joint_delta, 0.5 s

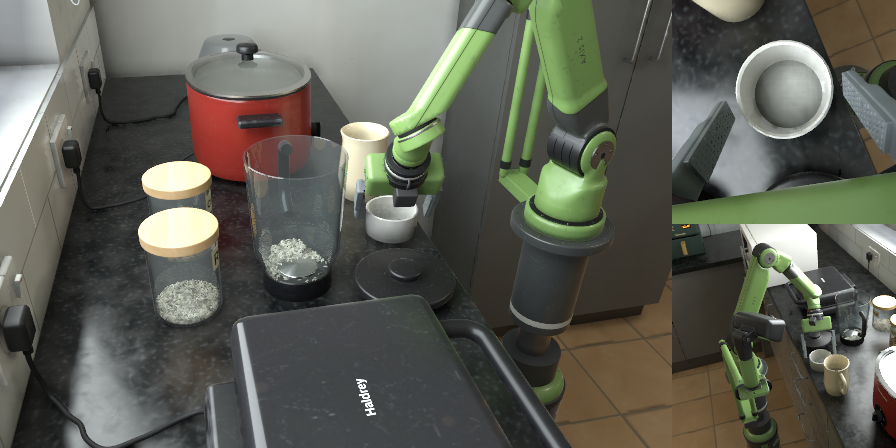R joints -15 22 123 -55 66 123, 292 -45 51, -10 -54 -83, -99 17 1, 104. Camera 599 782 547, -21 -83 -52, -97 23 2

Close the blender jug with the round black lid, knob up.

R462451455711440298474
